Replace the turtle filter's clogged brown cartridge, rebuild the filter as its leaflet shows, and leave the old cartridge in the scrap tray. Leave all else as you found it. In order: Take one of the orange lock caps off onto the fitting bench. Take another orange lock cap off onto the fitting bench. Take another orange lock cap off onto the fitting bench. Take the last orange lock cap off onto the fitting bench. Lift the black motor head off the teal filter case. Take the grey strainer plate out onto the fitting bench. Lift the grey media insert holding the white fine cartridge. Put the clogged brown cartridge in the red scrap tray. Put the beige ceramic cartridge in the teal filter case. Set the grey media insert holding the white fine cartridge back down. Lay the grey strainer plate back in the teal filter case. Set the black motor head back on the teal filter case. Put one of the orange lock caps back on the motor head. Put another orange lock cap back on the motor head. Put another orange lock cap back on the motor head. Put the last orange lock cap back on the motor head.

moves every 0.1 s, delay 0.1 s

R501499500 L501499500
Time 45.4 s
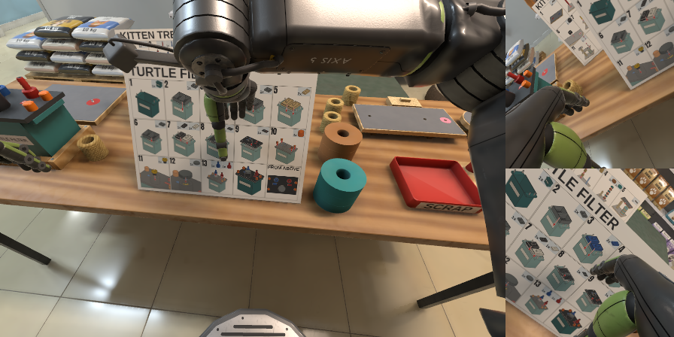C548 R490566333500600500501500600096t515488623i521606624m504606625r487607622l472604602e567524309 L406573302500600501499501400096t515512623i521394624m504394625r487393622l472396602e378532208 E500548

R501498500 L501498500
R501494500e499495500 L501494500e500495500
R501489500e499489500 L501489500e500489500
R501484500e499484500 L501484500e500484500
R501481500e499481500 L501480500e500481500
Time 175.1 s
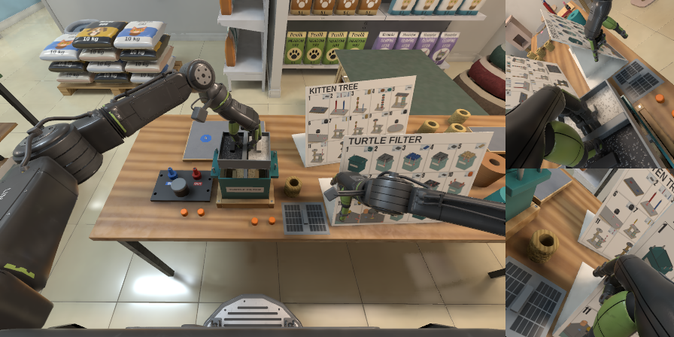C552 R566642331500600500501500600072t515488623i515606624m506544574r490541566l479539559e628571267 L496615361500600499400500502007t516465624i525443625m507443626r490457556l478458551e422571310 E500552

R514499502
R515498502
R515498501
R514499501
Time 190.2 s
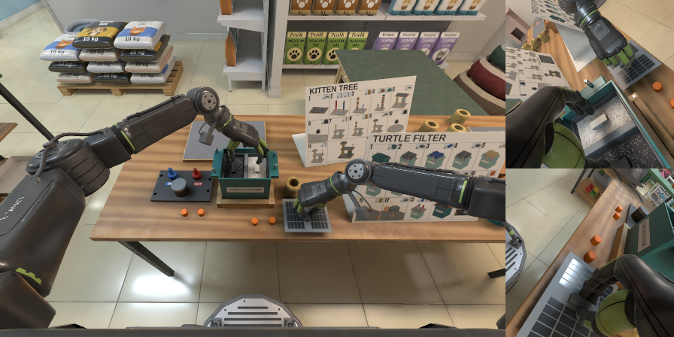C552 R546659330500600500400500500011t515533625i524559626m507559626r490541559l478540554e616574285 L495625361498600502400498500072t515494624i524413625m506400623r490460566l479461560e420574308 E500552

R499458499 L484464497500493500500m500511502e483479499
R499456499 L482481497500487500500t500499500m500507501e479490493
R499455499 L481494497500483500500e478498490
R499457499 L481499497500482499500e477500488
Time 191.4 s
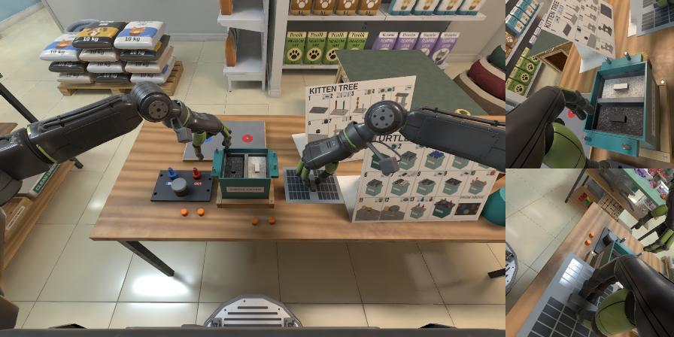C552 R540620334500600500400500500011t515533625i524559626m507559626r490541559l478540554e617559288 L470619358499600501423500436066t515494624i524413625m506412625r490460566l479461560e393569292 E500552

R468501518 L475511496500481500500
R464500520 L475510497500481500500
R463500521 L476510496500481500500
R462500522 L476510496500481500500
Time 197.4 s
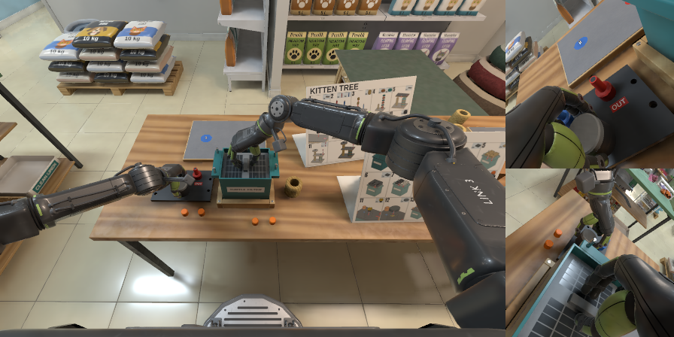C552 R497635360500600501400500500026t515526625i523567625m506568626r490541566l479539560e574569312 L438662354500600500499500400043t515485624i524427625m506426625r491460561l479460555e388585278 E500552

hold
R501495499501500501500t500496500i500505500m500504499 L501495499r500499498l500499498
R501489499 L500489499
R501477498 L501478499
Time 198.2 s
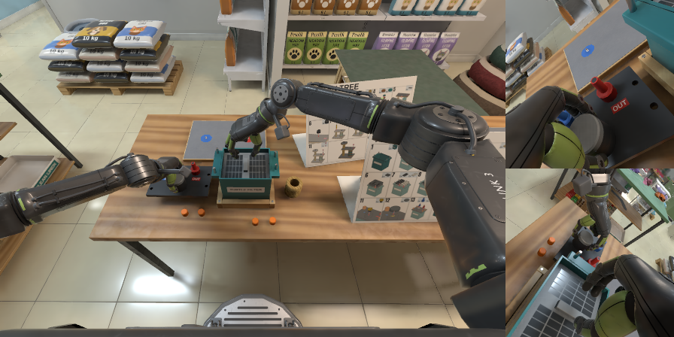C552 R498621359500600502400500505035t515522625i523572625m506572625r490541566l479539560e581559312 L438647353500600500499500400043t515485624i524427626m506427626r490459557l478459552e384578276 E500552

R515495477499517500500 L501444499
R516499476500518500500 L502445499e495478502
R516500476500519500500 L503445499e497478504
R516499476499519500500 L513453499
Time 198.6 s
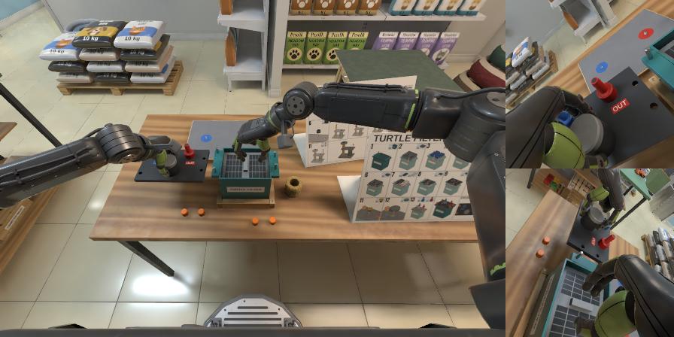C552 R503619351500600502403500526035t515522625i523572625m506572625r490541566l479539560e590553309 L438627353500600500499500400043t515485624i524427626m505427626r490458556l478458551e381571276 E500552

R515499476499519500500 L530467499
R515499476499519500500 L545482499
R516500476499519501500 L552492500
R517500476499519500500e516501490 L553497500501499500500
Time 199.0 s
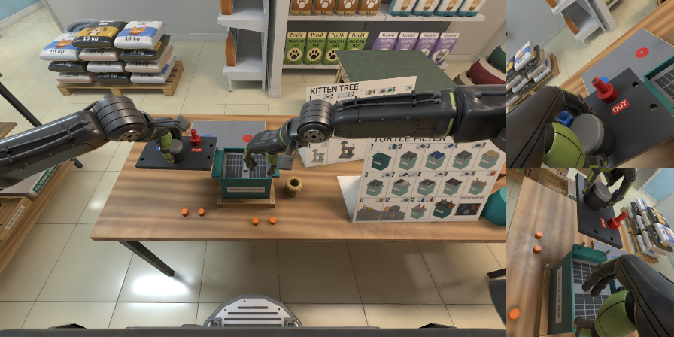C552 R510619340500600501416500554035t515522625i523572625m506572625r490541566l479539560e600547303 L452613354500600499499499400043t515485624i524427626m505427626r490458556l478458551e389569288 E500552

R516499476500519500500e513504491 L553499499e536506533
R514499476500519500500 L552499498e538503531
R513500477500519500500 L552498498
R511511482500515500500 L550498499
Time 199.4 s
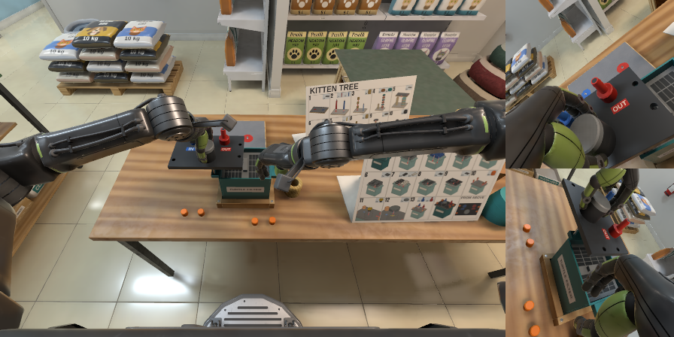C552 R516619331500600501432499573035t515522625i523572625m506572625r490541566l479539560e604548300 L471614353500600499500499400043t515485624i524427626m505427626r490458556l478458551e400571298 E500552

R507530489500509500500 L548499499501500500500
R503545493 L540499499
R500552497e495534502 L528499498
R499552498500500500500e492531502 L516497498
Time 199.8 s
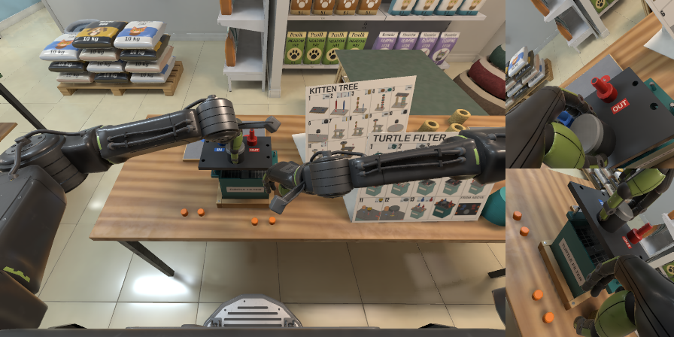C552 R519631326500600501444499583035t515522625i523572625m506572625r490541566l479539560e605559299 L491615354500600500500500400043t514485624i524427626m505427626r490458556l478458551e417574307 E500552

R498550498
R499542498 L500496499
R499530499
R499517499
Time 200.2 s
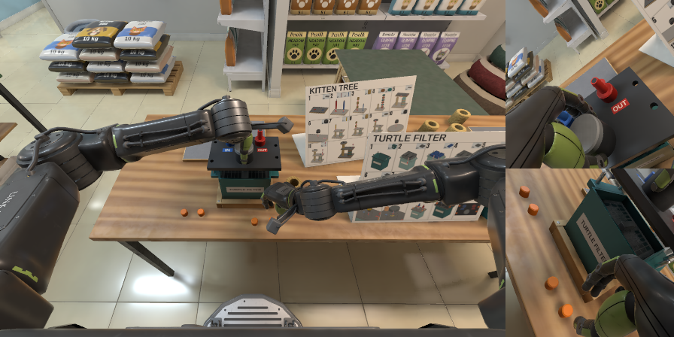C552 R519652326500600500444500583035t515522625i523572625m506572625r490541566l479539560e602572299 L495615354500600500500500400043t515485624i524427626m505427626r490458556l478458551e421574308 E500552

R500506499
R500500499
hold
hold
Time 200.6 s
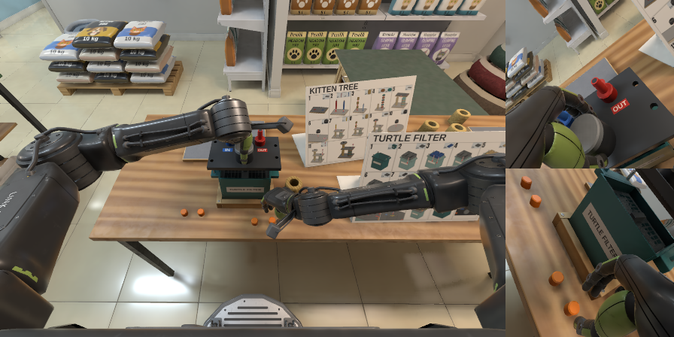C552 R519657326500600500444500583035t515522625i523572625m506572625r490541566l479539560e601576298 L495615354500600500500500400043t515485624i524427626m505427626r490458556l478458551e421574308 E500552

hold
hold
R498499499 L498497499
hold
L499497499
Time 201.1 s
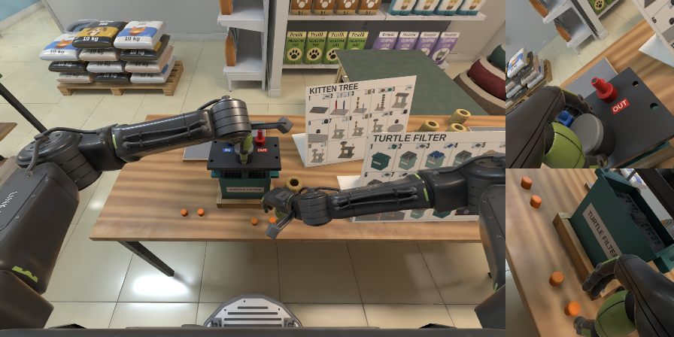C552 R518657326500600500444500583035t515522625i523572625m506572625r490541566l479539560e601576298 L495615354500600500500500400043t515485624i524427626m505427626r490458556l478458551e421574308 E500552

hold
hold
L501502498504499500500
L501506497506499500500
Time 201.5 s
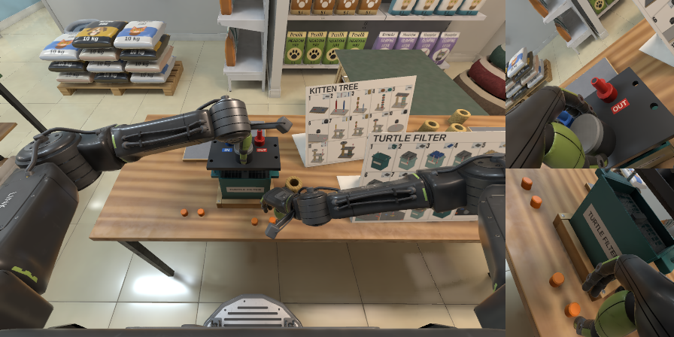C552 R518657326500600500444500583035t515522625i523572625m506572625r490541566l479539560e601576298 L495615354500600500500500400043t515485624i524427626m505427626r490458556l478458551e421574308 E500552

L501507497
L500505498503500499500
L500506499e500502499
L499506499501500500500e501500500
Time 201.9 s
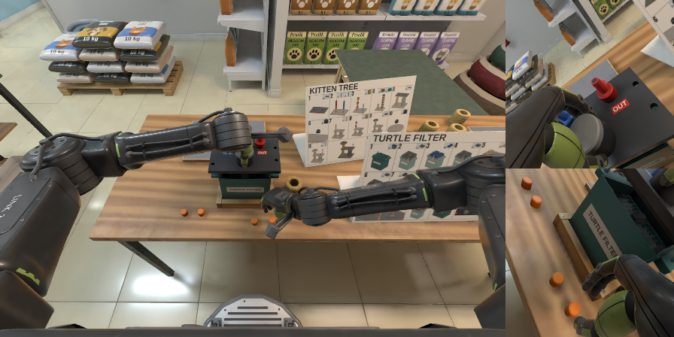C552 R518657326500600500444500583035t515522625i523572625m506572625r490541566l479539560e601576298 L496619353500600506501506400043t515485624i524427626m505427626r490458556l478458551e421577307 E500552

L499506499
L500508498
L500508499
L500507499
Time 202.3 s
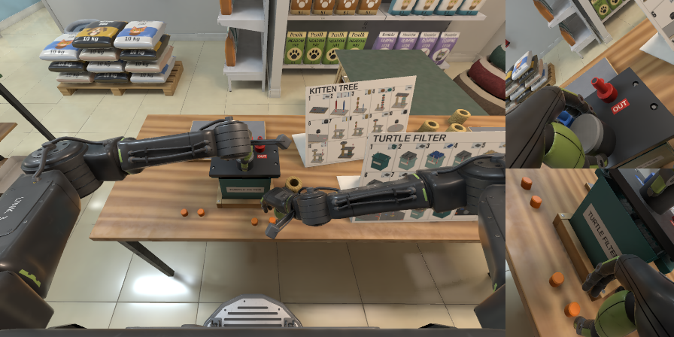C552 R518657326500600500444500583035t515522625i523572625m506572625r490541566l479539560e601576298 L495624353500600506501506400043t515485624i524427626m505427626r490458556l478458551e421579307 E500552

hold
hold
hold
L500499499500500500500t502483498i499509498m501509497r500499500
Lt501494499i500503499m500503499
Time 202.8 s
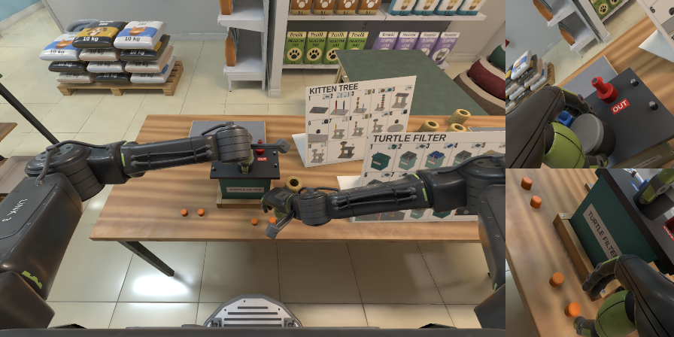C552 R518657326500600500444500583035t515522625i523572625m506572625r490541566l479539560e601576298 L496626354500600506501506400043t515485624i524427626m505427626r490458556l478458551e421579306 E500552

Lt500501500i500499500m500499500r500501500
Lt500503500i500497500m499497500r500501500
Lt500505500i500495500m500495500
Lt500512500i499484499m500485499r500501504l501502502
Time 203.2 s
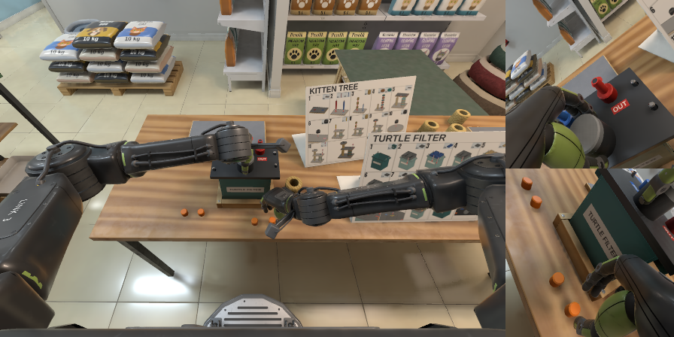C552 R518657326500600500444500583035t515522625i523572625m506572625r490541566l479539560e601576299 L496626354500600505501505400050t515488624i524424626m505423626r490458556l478458551e421579307 E500552

Lt500508500i500488500m501488499l501503504
Lt500503500m501493499r500501507l500502504
Li500499500
Lt501498500r500500504l500500502
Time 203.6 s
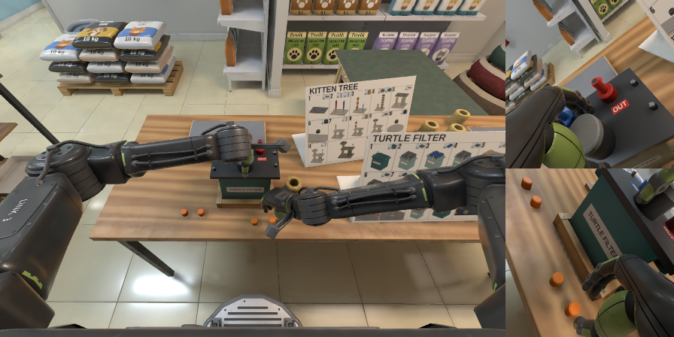C552 R518657326500600500444500583035t515522625i523572625m506572625r490541566l479539560e601576299 L496626354500600506501506400068t514495624i524412626m506412625r490460563l478460555e421579307 E500552

hold
Lr500500502l500500502
Ll500500502
L499498499
L499491499l500500502
L499481499
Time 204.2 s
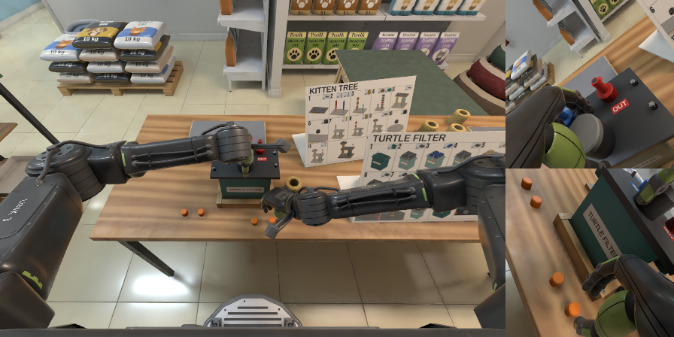C552 R518657326500600500444500583035t515522625i523572625m506572625r490541566l479539560e601576299 L496626354500600505501505400067t515494624i524412625m506412625r490460566l478460558e421579307 E500552

L499468499l501500501
L495462497500501500500
L480473492500506500500e476483495
L463491486499512501500
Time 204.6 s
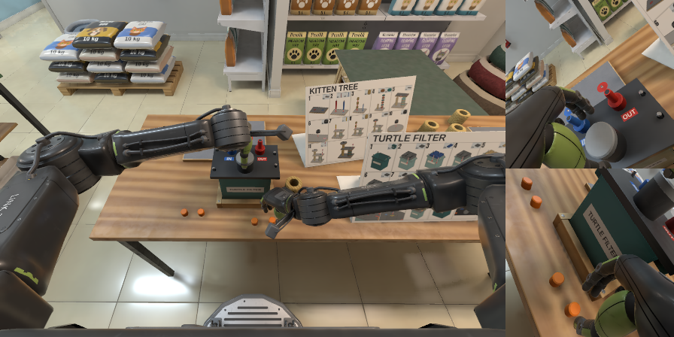C552 R518657326500600500444500583035t515522625i523572625m506572625r490541566l479539560e601576299 L495614353500600506500506400067t515494624i524412625m506412625r490460566l479460559e420575308 E500552

L452502482498516501500
L450506481498517500500
L450508481498517500500
L451508481498517501500
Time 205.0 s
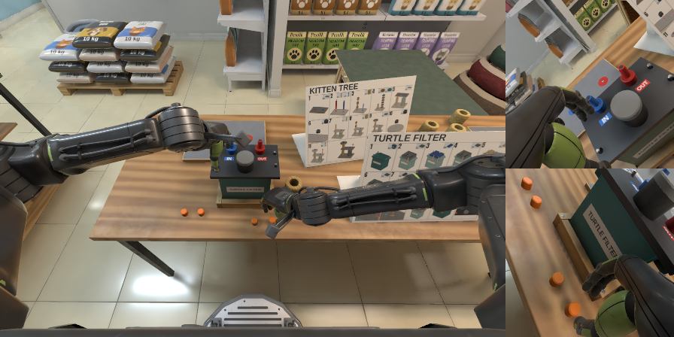C552 R518657326500600500444500583035t515522625i523572625m506572625r490541566l479539560e601576299 L475614346501600504476504403067t515494624i524412625m506412625r490460566l479460559e393571292 E500552

L452508481498517501500e456486452
L452508481498517500500
L452509482498517500500
L457514483499516501500
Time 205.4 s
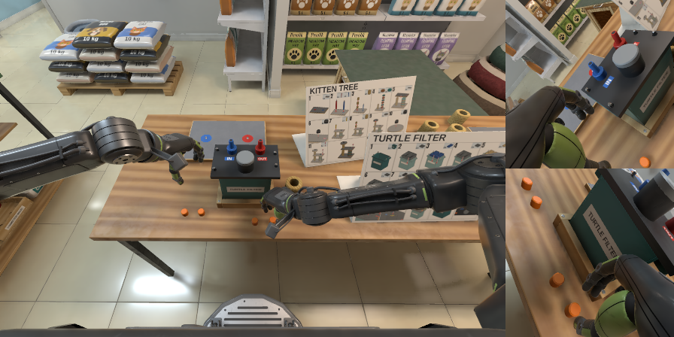C552 R518657326500600500444500583035t515522625i523572625m506572625r490541566l479539560e601576299 L456617339500600501456501410067t515494624i524412625m506412625r490460566l479460559e380566276 E500552

L472528489499510501500
R501499500 L489543495499504500500
L499551499
L502552499
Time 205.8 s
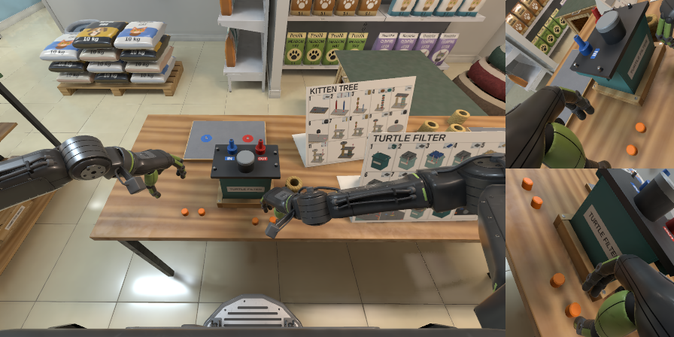C552 R519657326500600500444500583035t515522625i523572625m506572625r490541566l479539560e602576299 L443629335500600500442500418067t515494624i524412625m506412625r490460566l479460559e374566265 E500552

L502549499
L501545498e508517508
L501534498
L501522499
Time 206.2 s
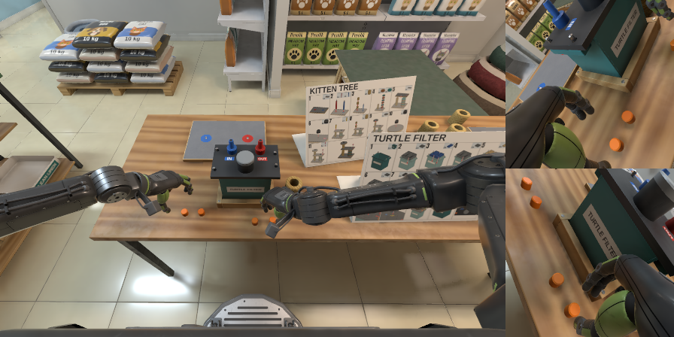C552 R519657326500600500444500583035t515522625i523572625m506572625r490541566l479539560e601576299 L443653334500600499442500418067t515494624i524412625m506412625r490460566l479460559e378575268 E500552

L501511499
L500503499
hold
hold
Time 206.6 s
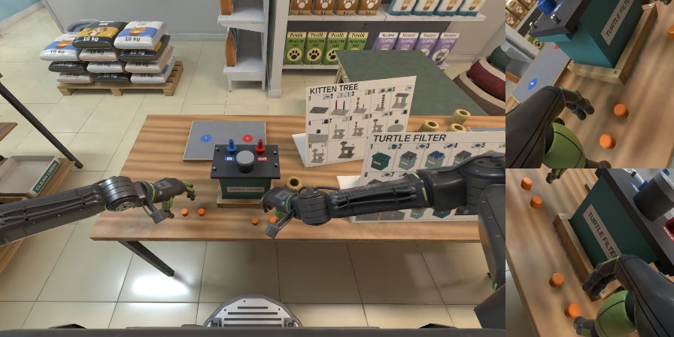C552 R519657326500600500444500583035t515522625i523572625m506572625r490541566l479539560e601576299 L443657334500600500442500418067t515494624i524412625m506412625r490460566l479460559e378577268 E500552

hold
hold
L502498500
hold
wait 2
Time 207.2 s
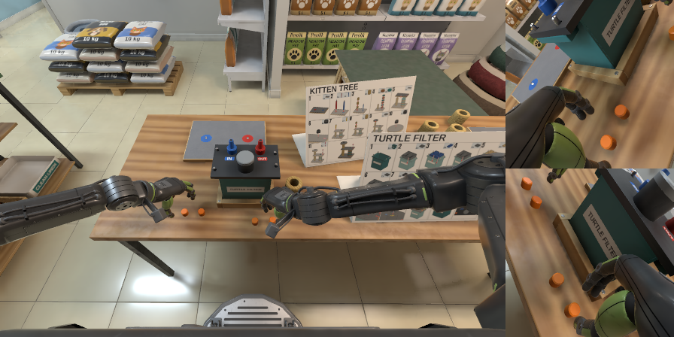C552 R519657326500600500444500583035t515522625i523572625m506572625r490541566l479539560e601576299 L443657335500600500442500418067t515494624i524412625m506412625r490460566l479460559e379577268 E500552

R500507500 L501501499t500487500i500512500m500512500
R501515501 L501502499
R501519501e495510500 L500503499t500488500i500512500m500512500
R501518500e495509500 L500503499t500499500i500501500m500501500
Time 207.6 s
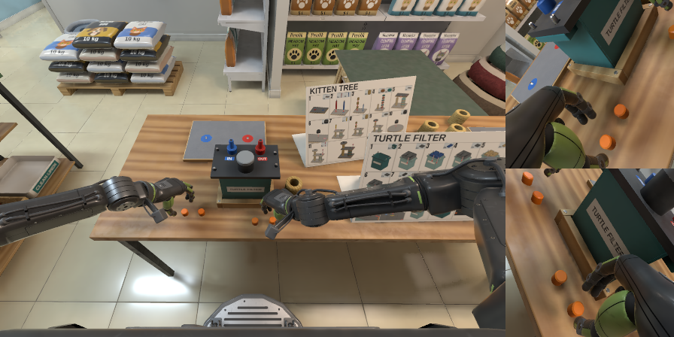C552 R519662327500600500444500583035t515522625i523572625m506572625r490541566l479539560e600579299 L443658335500600500442500418044t515482624i524424625m506424625r490460566l479460559e379577268 E500552

R500515499 L500504499t500493499i500504499m500503499r500500499l500500499
R500511499 L501503499t500498500i500503500m500503500r499500500l500501500
R501506499 L501503499t500497500
L501503499t500495500i500503500
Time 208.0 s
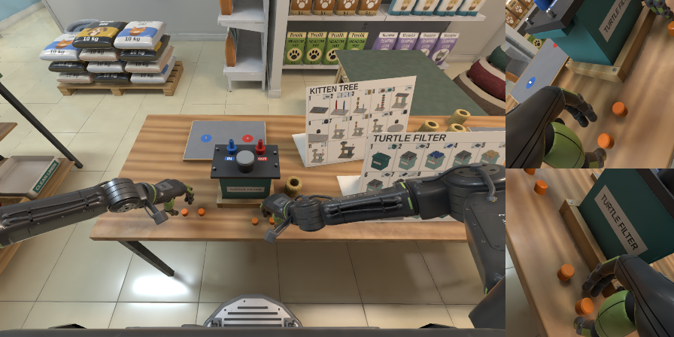C552 R518668327500600500444500583035t515522625i523572625m506571625r490541566l479539560e599582298 L443660335500600500442500418037t515479624i524428625m506427625r490460566l479461559e379578269 E500552

L500503500t500501500i500501500m500499500r500500501
Rm500501501 L500504500t500492499i500504499m500504499r500500499l500500499
L500508499t500502500i500499500m500501500r501500500l500500501
L501513499
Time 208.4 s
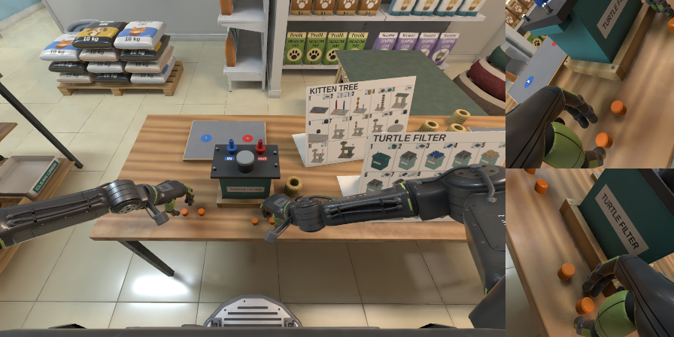C552 R519668327500600501444500583035t515522625i523572625m506572626r490541566l479539560e599582298 L443663335500600500442500418029t515474624i524430625m506430624r490460565l478461559e380580269 E500552

L501514499r500500501
L501511499
L500506499m500499500
hold
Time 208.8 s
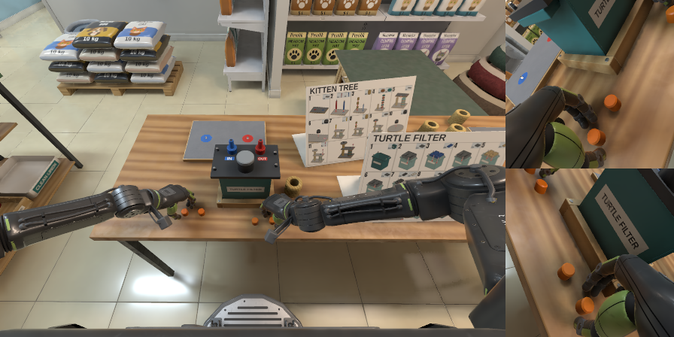C552 R519668327500600501444500583035t515522625i523572625m506572626r490541566l479539560e599582298 L443668335500600500442500418035t515478624i524428625m506429625r490460566l478461560e381582270 E500552

L501499499
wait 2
Rm500500499
Rt500506500i500495500m500494500 Lt500496500i500504500m500504500
hold
R500499499i500495500m500495500 Lt500496500i500504500m500504500
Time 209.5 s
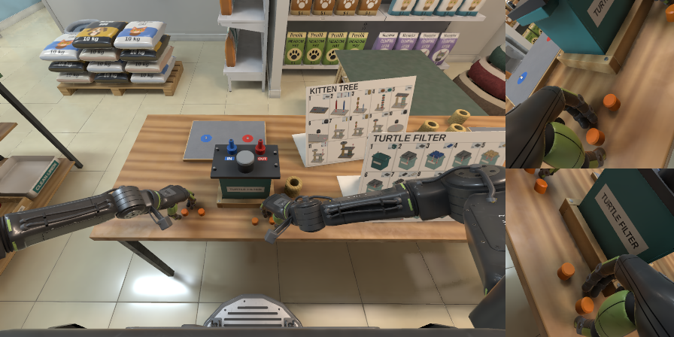C552 R519668327500600501444500583030t515525625i523570625m506569625r490541566l479539560e599582298 L443668335500600500442500418032t515477624i524430625m506430625r490460566l478461560e381582270 E500552

Rt500505500i500495500m500494500 Lt500496500i500504500m500504500
Rt500505500i500495500m500494500 Li500504500m500504500
Ri500495500m500495500 Lt500497500i500504500m500504500
Ri500495500m500499500 Lt500497500i500504500m500504500
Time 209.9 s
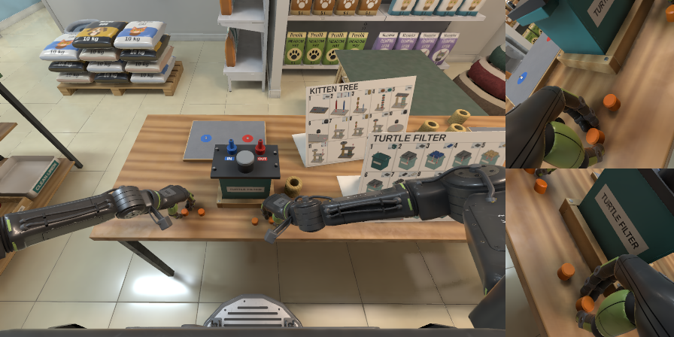C552 R519668327500600500444500583018t515530625i523563625m507563626r490541566l479539560e599582298 L443668335500600500442500418022t515472624i524435625m506435625r490460566l478461560e381582269 E500552

Rt500500499i500495500 Lt500496500i500504500m500504500
Ri500494500 Li500504500m500504500
Rt501506499i500499500m500496499 Lt499501500i500505500m500505500
Rt501510498i500499499m500495498r500500497l500500498 Lt500498499i500501499m500501499l501500499
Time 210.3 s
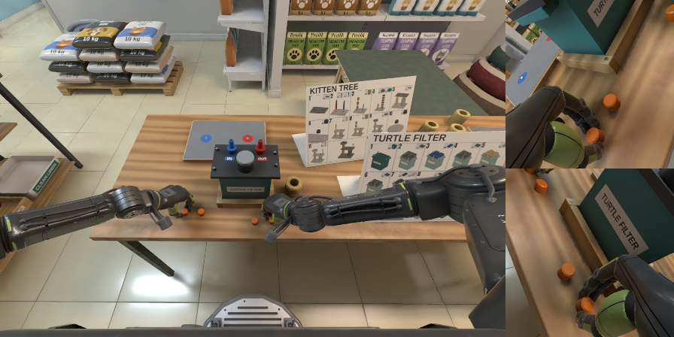C552 R519668327500600500444500583017t515529624i524559626m507562626r490541566l479539560e599582298 L443668335500600500442500418017t516470625i524439625m506439625r490460566l478461560e381582269 E500552

Rt501508499i500500499m500497499 Lt500493498i499501499m500501499r500500497l501500497
Rt500506499i499498499l500500497
Rr499500497 Li500502500m500502500r500500497
Rl500501498 Lm500503499r500500497l500500497
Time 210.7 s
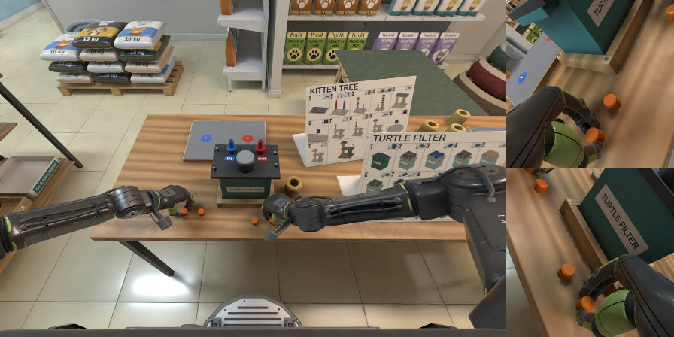C552 R519668327500600500444500583015t515531625i524561626m507562626r490540563l479539557e599582298 L443668335500600500442500418016t515469624i524438625m506438625r490460563l479461557e381582269 E500552

Lr500500497
Li499503499
Lr500499498l500499499
hold
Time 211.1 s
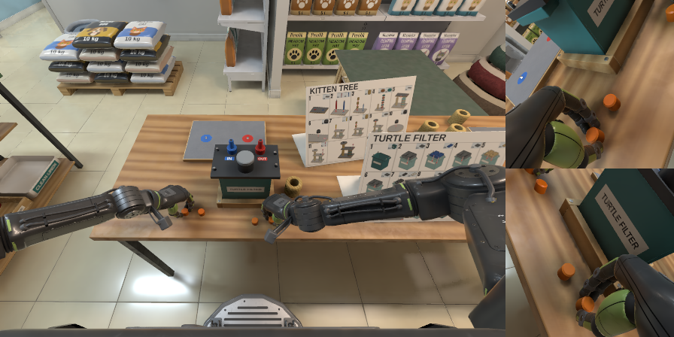C552 R519668327500600500444500583015t515531625i523561626m507562626r490541561l478540555e599582298 L443668335500600500442500418015t515469624i524439625m506439625r490460560l479461555e381582269 E500552

R502499500
Lt501495499r500499499l500499499
hold
Rm499496498r500501499l501500499
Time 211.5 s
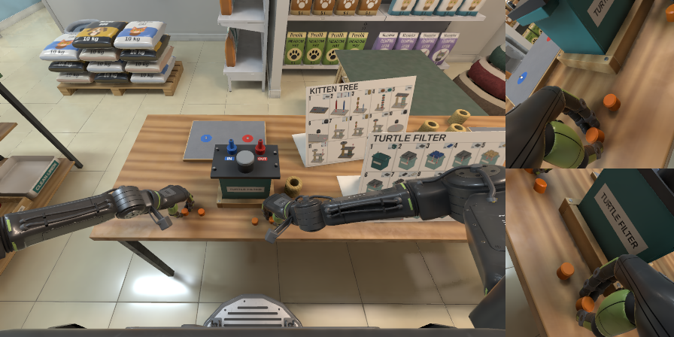C552 R519668327500600500444500583015t515531625i523561626m507562626r490541561l478540555e599582298 L443668335500600500442500418015t515469624i524439625m506439625r490459559l478460554e381582269 E500552

hold
L501498499
R501494499t500506498m500497499l500500499 L501493499
R501488499 L500487500
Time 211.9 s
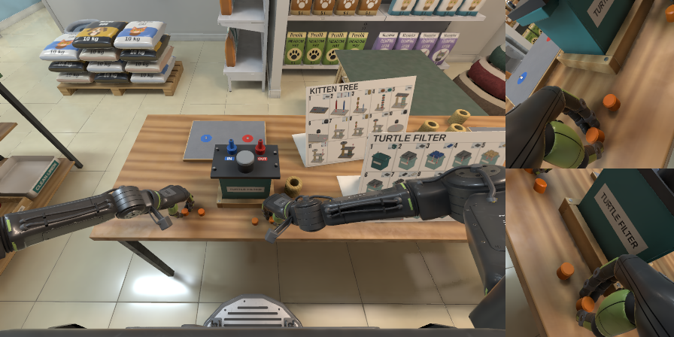C552 R519667327500600500444500583015t515531625i523560626m506561625r490541560l479540555e599582298 L443667334500600500442500418016t516469624i524439625m506439625r490459559l478459554e381582269 E500552

R501481499 L500481499
R500476499 L500476499
R500471499i500497499r500500499e503480505 L501469499
R501466500 L500464499
